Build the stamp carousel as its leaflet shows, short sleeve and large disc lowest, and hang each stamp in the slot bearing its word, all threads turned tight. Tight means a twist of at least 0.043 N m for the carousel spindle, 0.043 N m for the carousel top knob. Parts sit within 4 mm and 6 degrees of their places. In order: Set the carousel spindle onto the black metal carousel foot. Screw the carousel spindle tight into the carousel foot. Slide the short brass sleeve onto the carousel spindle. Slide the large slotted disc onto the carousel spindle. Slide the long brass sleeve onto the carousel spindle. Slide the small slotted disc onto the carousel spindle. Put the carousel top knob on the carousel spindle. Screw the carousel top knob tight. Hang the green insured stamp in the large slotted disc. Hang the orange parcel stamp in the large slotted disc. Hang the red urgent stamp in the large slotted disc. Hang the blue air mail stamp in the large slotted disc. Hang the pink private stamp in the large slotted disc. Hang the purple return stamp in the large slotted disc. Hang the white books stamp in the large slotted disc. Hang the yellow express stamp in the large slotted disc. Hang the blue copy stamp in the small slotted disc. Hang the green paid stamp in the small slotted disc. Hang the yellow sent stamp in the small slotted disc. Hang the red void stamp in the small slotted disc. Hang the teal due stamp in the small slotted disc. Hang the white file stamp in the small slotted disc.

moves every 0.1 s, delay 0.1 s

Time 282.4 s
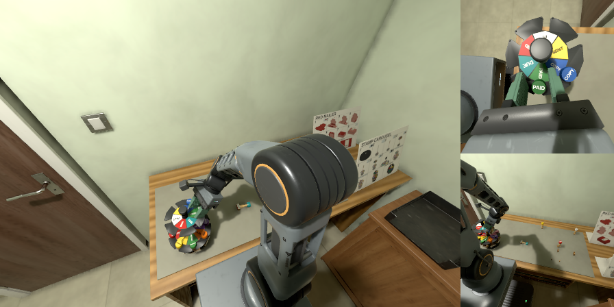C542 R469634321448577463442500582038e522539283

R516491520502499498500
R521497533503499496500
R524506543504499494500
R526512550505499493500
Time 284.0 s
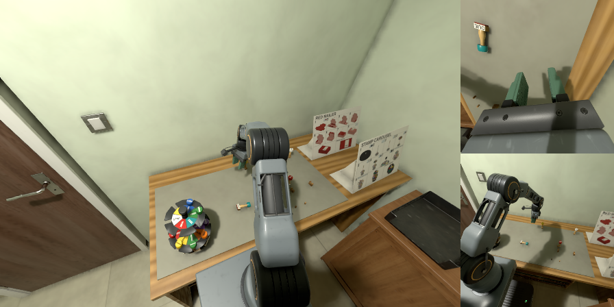C542 R511656402487599489438501578038e524567332

R523518549507499492500
R518514538505500494500
R511510524504500496500
R505505512
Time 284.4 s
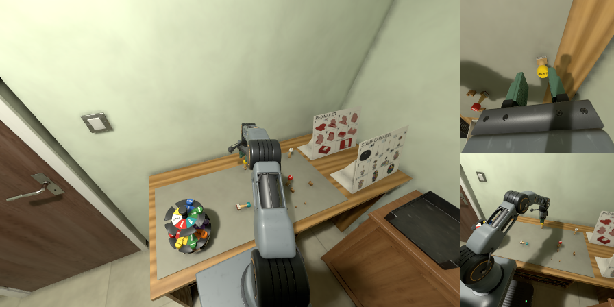C542 R521663422498600497437501578038e526585343

hold
hold
hold
hold
hold
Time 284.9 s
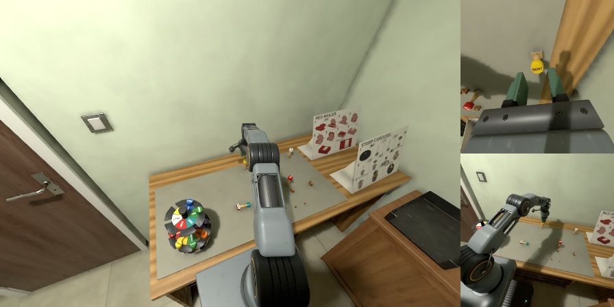C542 R523665425500600500437500578038e526588345

R500506500
R500513500500499500500
R499519500
R499519500
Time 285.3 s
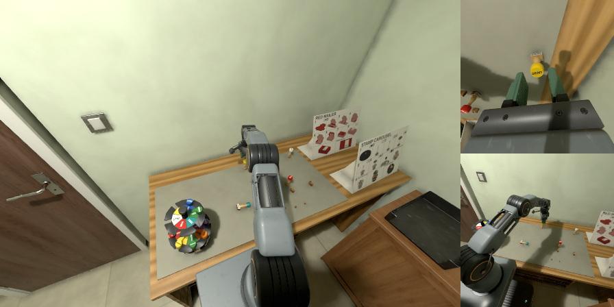C542 R523668425500600500436500577038e526589345

R499515500
R499510500
hold
R500501499
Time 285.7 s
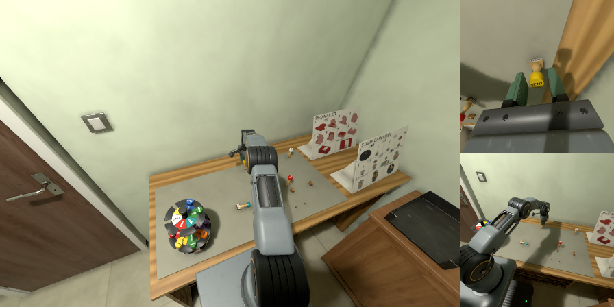C542 R522674425500600500436500577038e525592346

R500500500501500500462
R500500500
R500500500
hold
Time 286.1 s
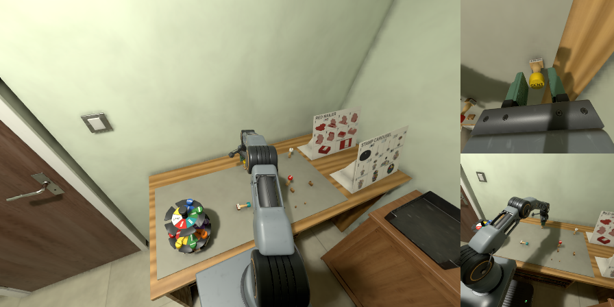C542 R522674425500600500436499577038e525592346

hold
hold
hold
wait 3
R500496500499500499500
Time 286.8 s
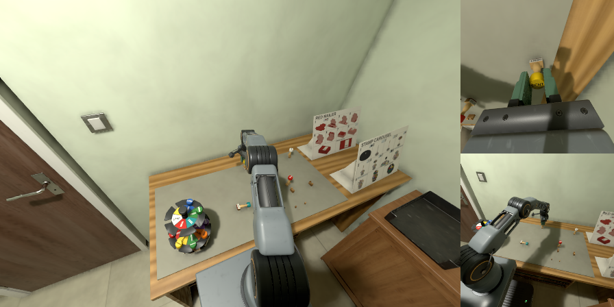C542 R522674425500600501436499577024e525592346

R499491499499499499500
R492485494500495500500
R484481487500491500500
R471480478500484500500
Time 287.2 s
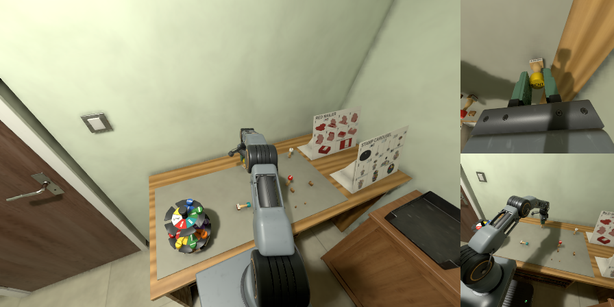C542 R521671424500600500434500575024e525589345

R460480470500479500500
R455480466499476500500
R454481465499475500500
R453482465500474500500
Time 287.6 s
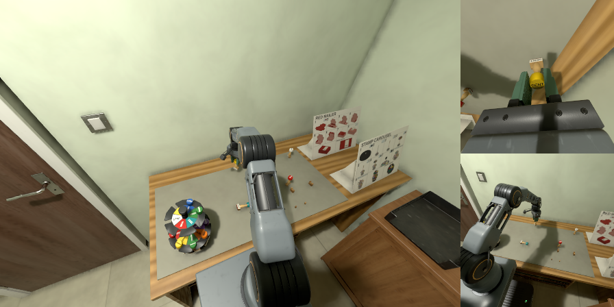C542 R505662412500600500415500552024e517574337

R453482464500474500500
R453481464499474500500
R453482465500474500500
R453482465500474500500
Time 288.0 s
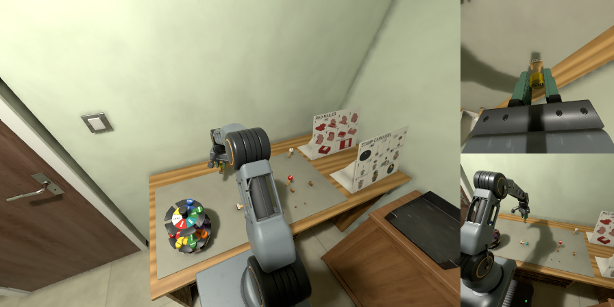C542 R484654396501600500401500515024e509562325

R453482464500474500500
R456482462500475500500
R460484459500476500500
R466486453499477500500
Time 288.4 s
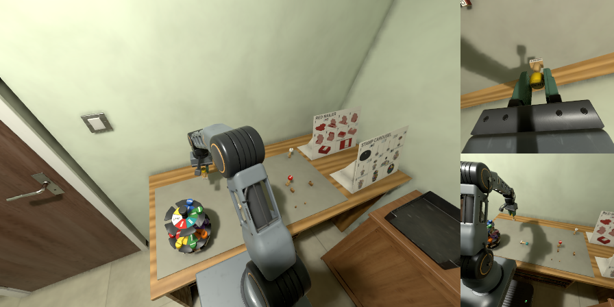C542 R464646379500600501403501475024e503556314

R471487448499479500500
R475488446499480500500
R477489445499480500500
R477490447499481500500
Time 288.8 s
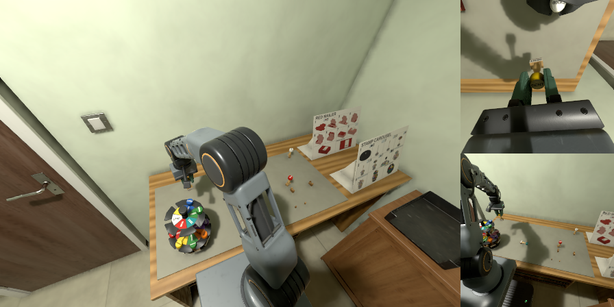C542 R451640357500600501417501445024e501549301

R479491451499483500500
R484493463499487500500
R490495476499492500500
R495498489500496500500
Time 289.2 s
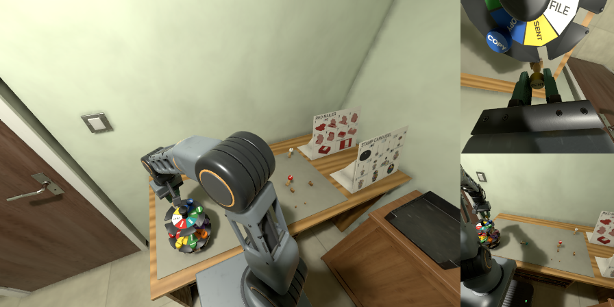C542 R442636336500600501434501425024e502545291

R498499497500499500500
hold
hold
R505501498
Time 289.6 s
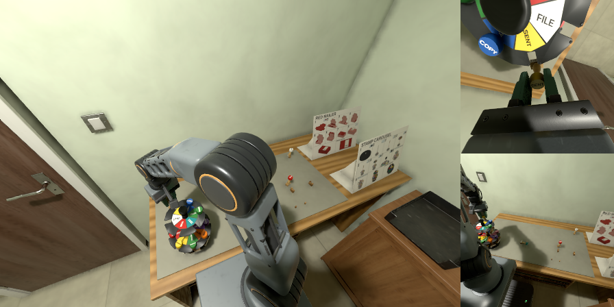C542 R441635333500600500436501423024e502545290

R509501494499500500500
R512500491
R513500490
R513501490500501500500
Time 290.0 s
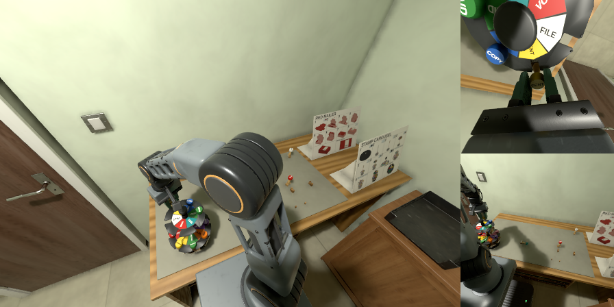C542 R444635331500600500436500423024e505543288

R512501492500504500500
R510501498500510500500
R507501503500514500500
R506501505500516500500
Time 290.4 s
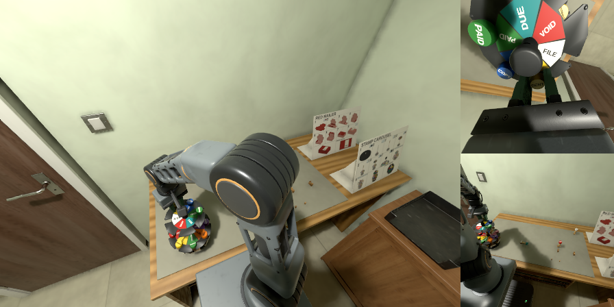C542 R450636328500600500430500428024e509542286

R506500504500516500500
R506500504500516500500
R507500503500516500500
R507500503500516500500
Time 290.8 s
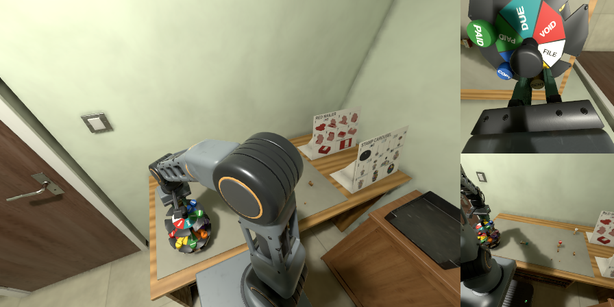C542 R452636330500600500415500447024e510542286

R507500503499516500500
R507500502499516500500
R507500502500516500500
R508500501500516500500
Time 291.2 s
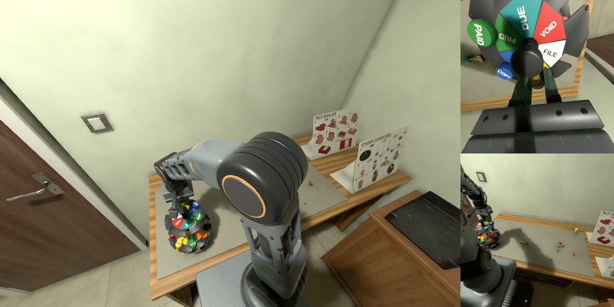C542 R455636331500600499405499470024e511541285

R508500501500516500500
R507500500500516500500
R507500500500516500500
R507500499500516500500
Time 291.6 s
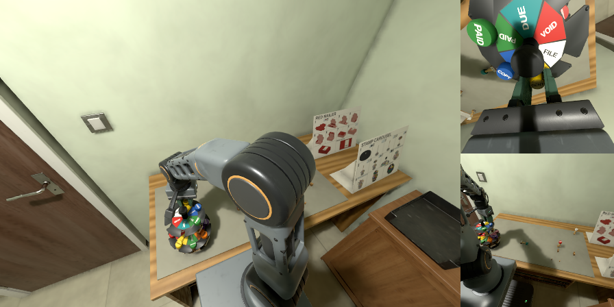C542 R458636332500600500400500495024e513541285

R506501499500514500500
R504502499499509500500
R502503499499504500514
hold
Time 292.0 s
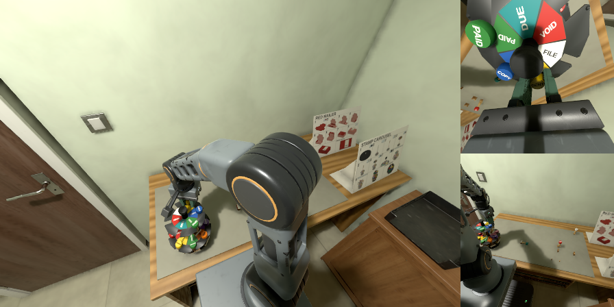C542 R461637332500600500401500515024e514540284

hold
hold
hold
hold
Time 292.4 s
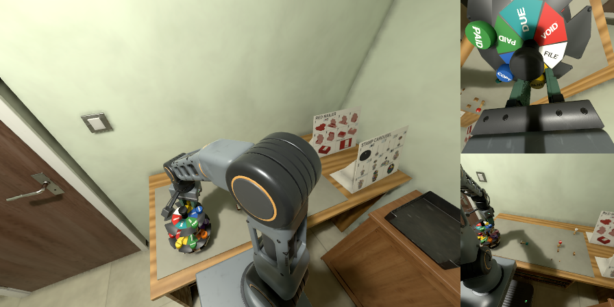C542 R461637331500600500401500516034e514540284

hold
hold
R500496500
R501491501
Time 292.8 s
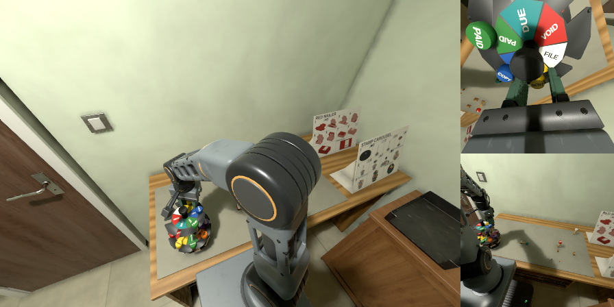C542 R461637331500600499401500516038e514540284

R504484502499499500500
R510479505498497500500
R521477511495493500500
R533478517492489500500
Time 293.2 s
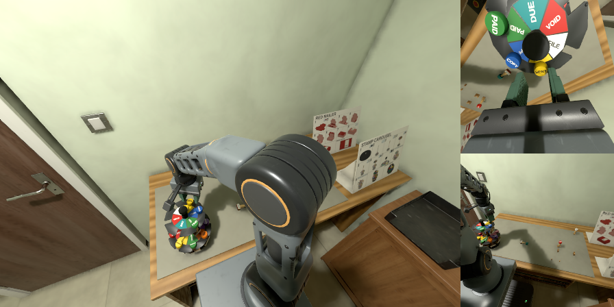C542 R464629333500600497401500512038e517540282

R542481521489487500500
R547486523488486500500
R549495524489487499500
R550505525491488498500
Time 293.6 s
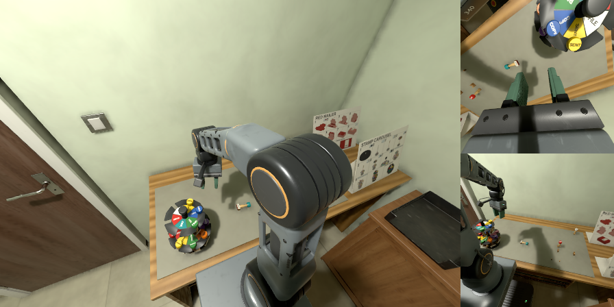C542 R483622343501598481400499492038e521539283

R550514524492490498500
R550520524493491498500
R550523524493491497500
R550524524493491497500
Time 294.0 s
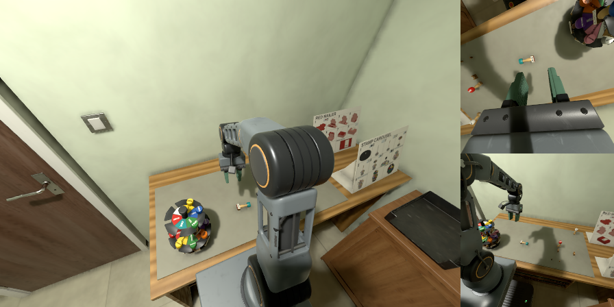C542 R505628353506595470403499478038e521542294

R550524524493491497500
R551523524494492497500
R551523525494492497500
R551523525494491496500
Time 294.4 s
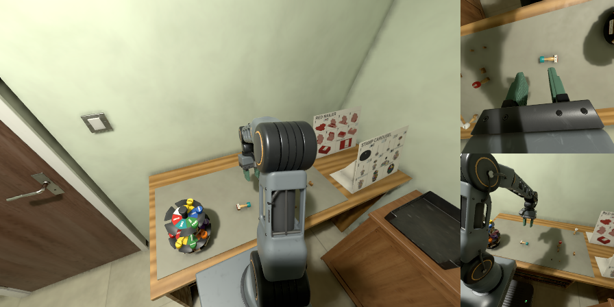C542 R527638364513591461406499466038e525548309

R550523525494491496500
R550523525494491496500
R550523525494491496500
R551522525494491496500
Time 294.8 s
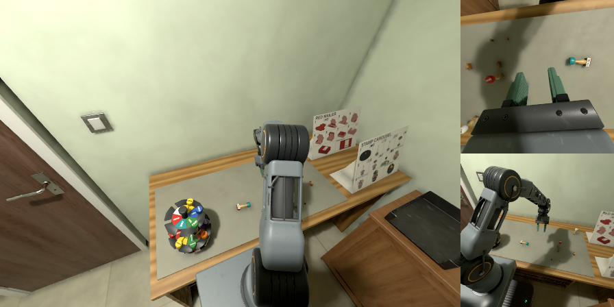C542 R549647375523586454411499454038e531558324

R551522526495491496500
R550522526495491495500
R548521525496491495500
R544519523496491496500
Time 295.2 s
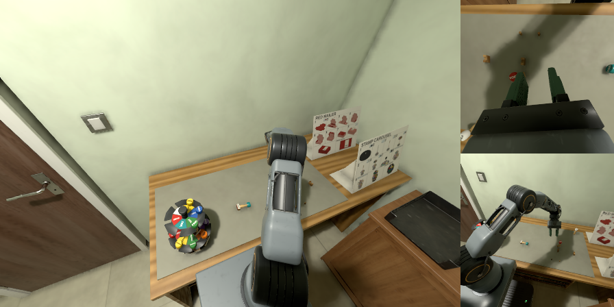C542 R571657386534580451418499443038e539573336

R533515518497493497500
R521510512499496497500
R510505506500498498500
R503502502500499499500
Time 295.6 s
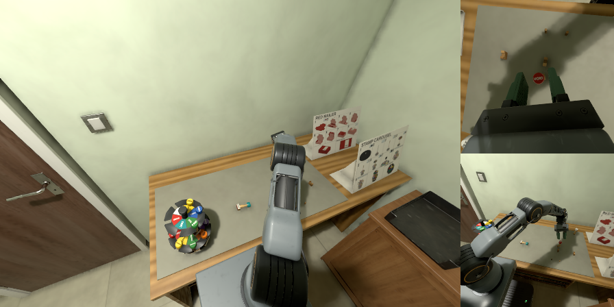C542 R584662393541577451423500436038e545587342

hold
hold
hold
hold
R501506498
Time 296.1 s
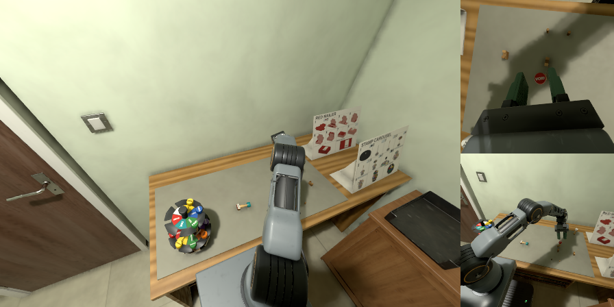C542 R584662393541577451423500436038e545588343

R503512495
R504518495
R504520496
R502516498
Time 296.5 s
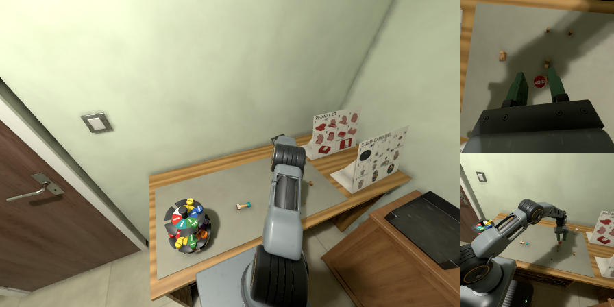C542 R585667392541577451423500436038e546589343

R501510499
R500505499
hold
hold
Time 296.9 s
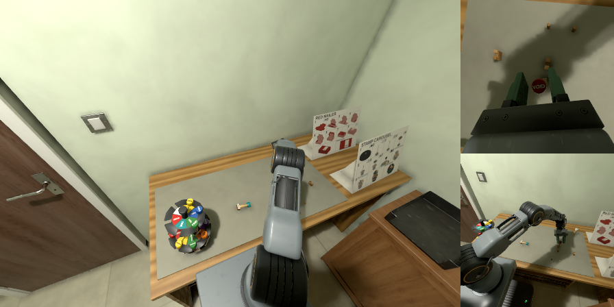C542 R586672391541577451423500436038e547592344

R500499500500500500462
hold
R500500501
hold
hold
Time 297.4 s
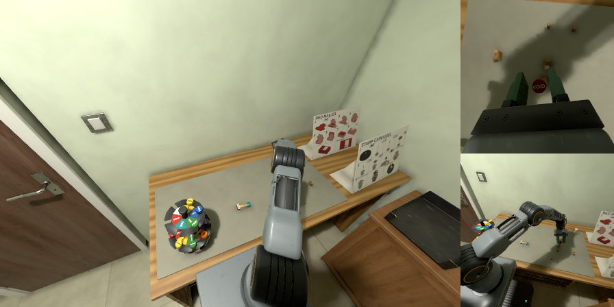C542 R586672391541577451423500436038e547592344

hold
hold
hold
hold
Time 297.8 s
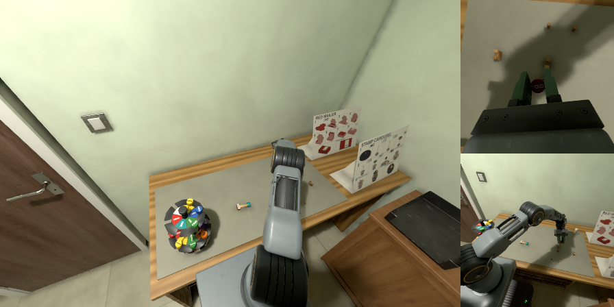C542 R586672391541577451423500436024e547592344

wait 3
R499496500
R497491499500499500500
R490486497500498500500
R480483493500496500500
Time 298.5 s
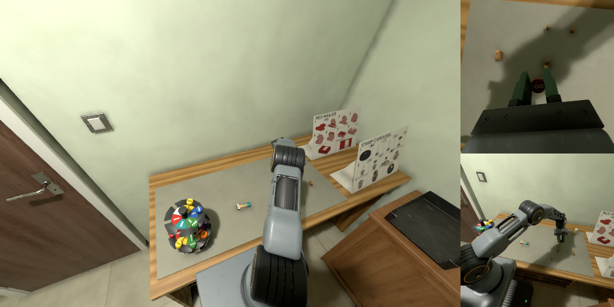C542 R584669390542577451424500435024e546590343

R465482488500493500500
R454483483500490501500
R448485481500489501500
R446485480500489501500
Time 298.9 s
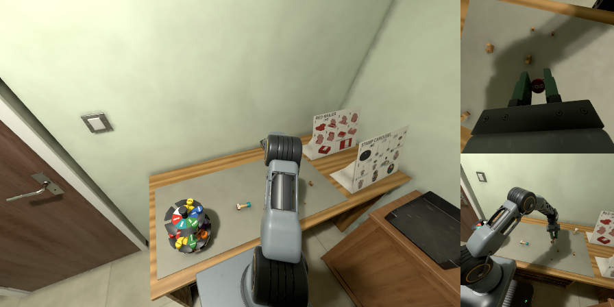C542 R568662385547577457433500426024e538576338

R445485479500489501500
R445486479500488501500
R445486480500488501500
R445486480500488501500
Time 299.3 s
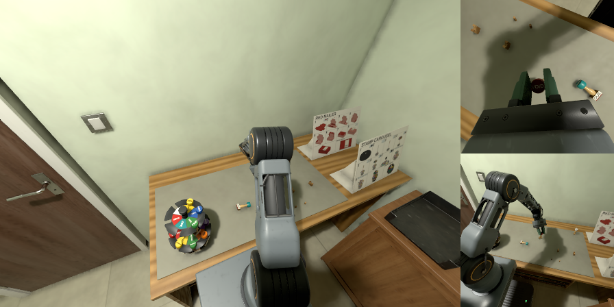C542 R544655375554578467448500415024e525563329

R445485480500489501500
R445485480500489501500
R444486482500489501500
R443487484499489501500
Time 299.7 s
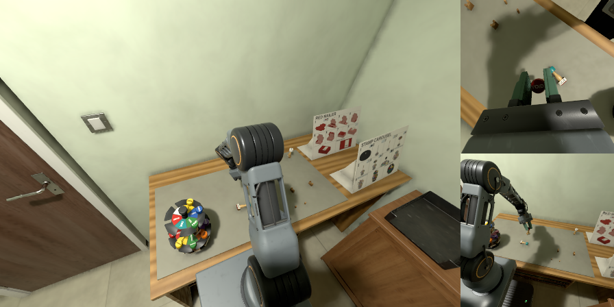C542 R520649366558579478464501407024e514555318

R442489488499490501500
R441490491500492501500
R440490493500492500500
R439490494499492500500
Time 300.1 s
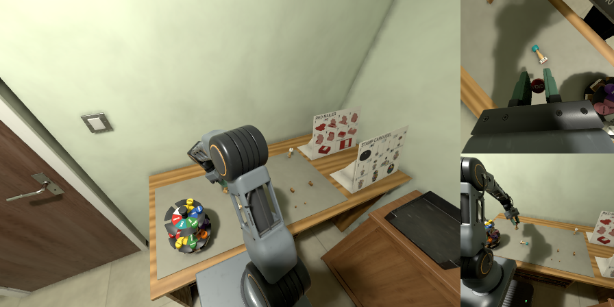C542 R494644361560579487478500403024e504553311

R439491495499492500500
R440491494500492500500
R440491494500492500500
R439491494500492500500
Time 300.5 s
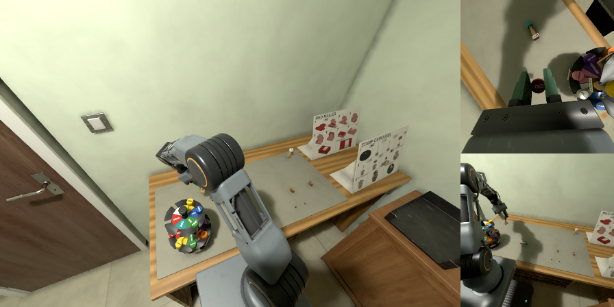C542 R468639358562578494490500400024e492558309

R439491495500492500500
R439490494500492500500
R439491494500492500500
R441491493500492500500
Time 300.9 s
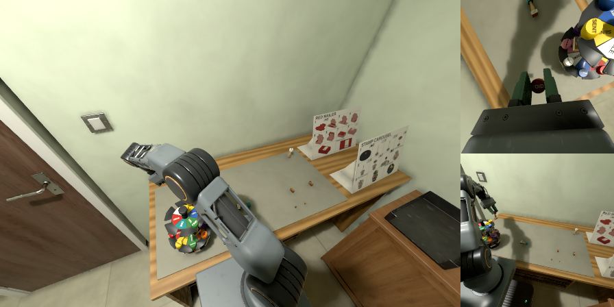C542 R441635355562578502502500400024e478568308

R452493488500492500500
R467495480500492500500
R488497467500492499500
R508499456500492499500
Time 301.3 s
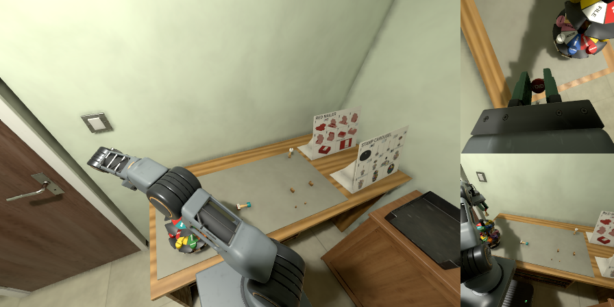C542 R424632348562578509515500401024e467580305

R521500450500492499500
R526501448500493499500
R525502449500493499500
R524502453499494499500
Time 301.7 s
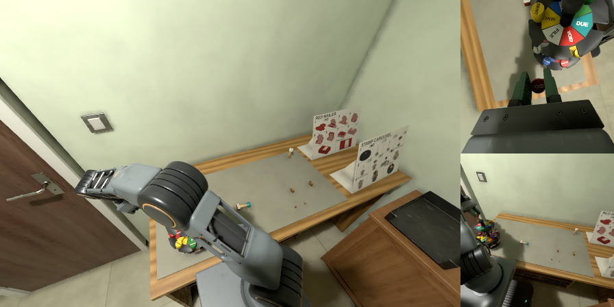C542 R433633326561577518527501404024e474563292

R518501464499495499500
R512501477
R505501489500499500500
R501500497
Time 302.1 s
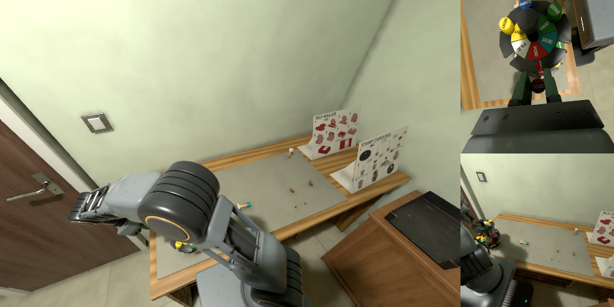C542 R440633312561576521533500406024e482554284

hold
hold
R506499502499498500500
R512499503499497500500
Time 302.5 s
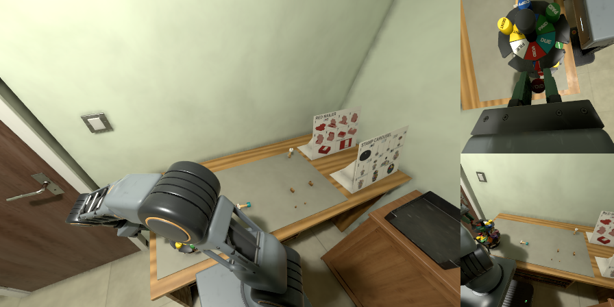C542 R440633312561577522534500406024e482554283

R515499505500498500500
R516500506
R516501506
R514501506
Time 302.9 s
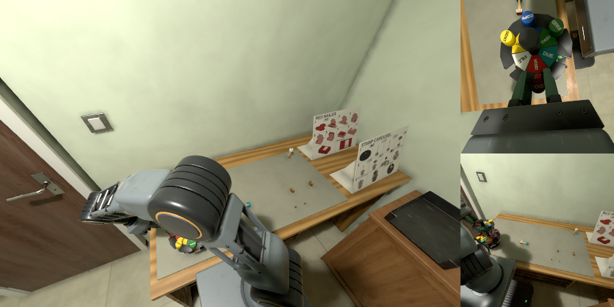C542 R447633314560577523536499407024e486551283

R508503504
R502504501500499500514
R500503500
hold
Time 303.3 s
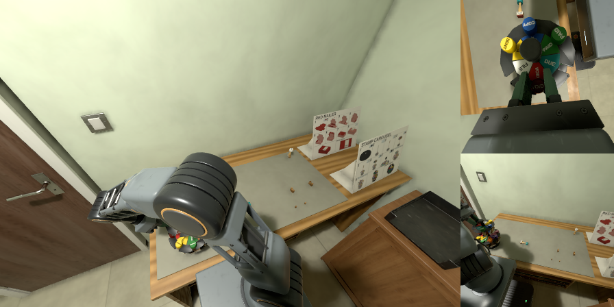C542 R450634315560577523537499407024e489550284

hold
R500500500
hold
hold
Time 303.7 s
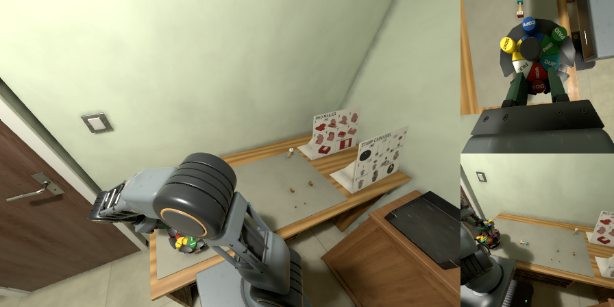C542 R450634315560577523537499407038e488550284

hold
R497497499
R495492498
R496485498500501501500
R501478501499501503500
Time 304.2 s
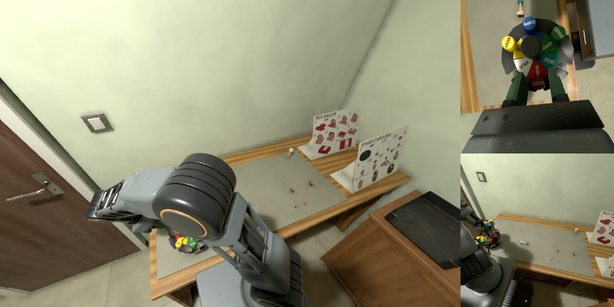C542 R448632315560577523537499407038e488550283

R514472507498501506500
R528470514497502509500
R538474518496503510500
R543482521496503510500
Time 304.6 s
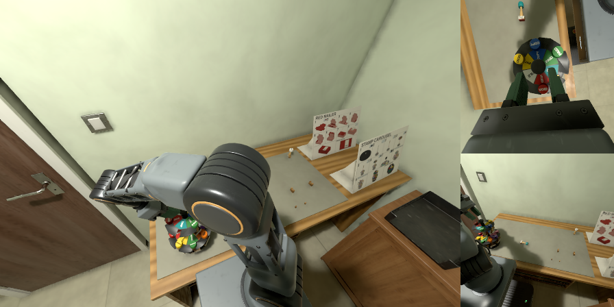C542 R456620319551584519534500406038e500544282

R544499523497502510500
R544515523498502509500
R544526524498502508500
R545532525497502508500
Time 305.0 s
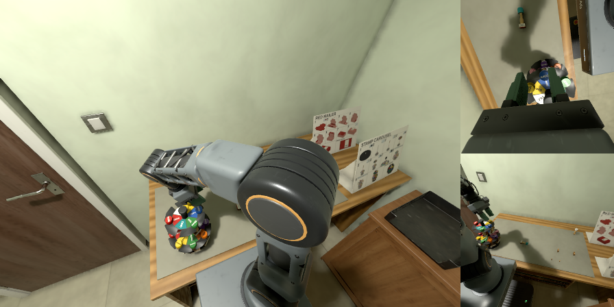C542 R476622329539591513531500405038e517539279

R545534525497502508500
R545534525498502508500
R545534526498502508500
R545535526498502508500
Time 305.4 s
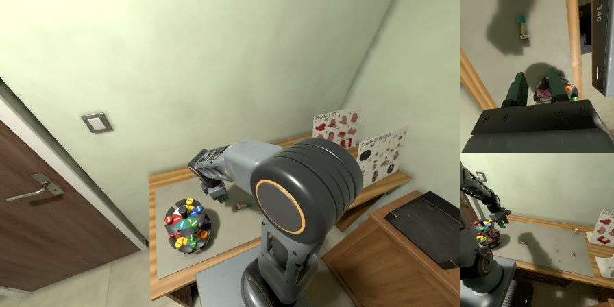C542 R495636340527596507528499404038e522539279

R544535526498502510500
R543535526498502511500
R541533526498503511500
R538531525498503510500
